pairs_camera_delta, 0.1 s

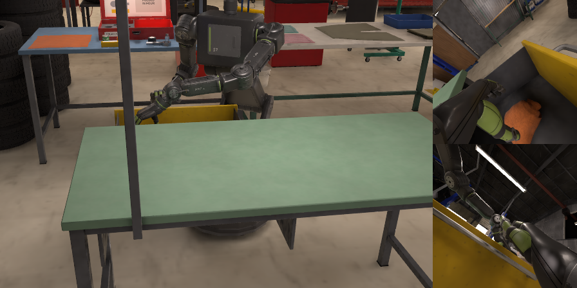R -246 -170 2172, 15 67 -73, 6 -74 -67, 0, tips 65 95 80, 23 80 105, 5 84 111, -13 78 106, -36 112 97. L -305 -54 1998, -12 90 42, 98 4 19, 88, tips 15 5 124, 21 -98 126, 4 -98 125, -12 -98 121, -28 -99 105. Base. Camera 1529, 1 -90 -43

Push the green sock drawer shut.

R: position x=-1 y=-1 z=+6 rotation rx=-0.7 ry=+0.1 rz=-0.2 thumb thumb_x=+0 thumb_y=+0 thumb_z=+0 index index_x=+0 index_y=+1 index_z=+0 middle middle_x=+0 middle_y=+0 middle_z=+0 ring ring_x=+0 ring_y=+0 ring_z=+0 little little_x=-1 little_y=+1 little_z=-2 | L: position x=+10 y=-47 z=-22 rotation rx=-0.3 ry=+0.2 rz=-0.4 grip=+1 thumb thumb_x=+0 thumb_y=+1 thumb_z=+0 index index_x=+0 index_y=+0 index_z=+0 middle middle_x=+0 middle_y=+0 middle_z=+0 ring ring_x=+0 ring_y=+0 ring_z=+0 little little_x=+0 little_y=+0 little_z=+0 | base forward=+0 left=+0 turn_left=+0.0
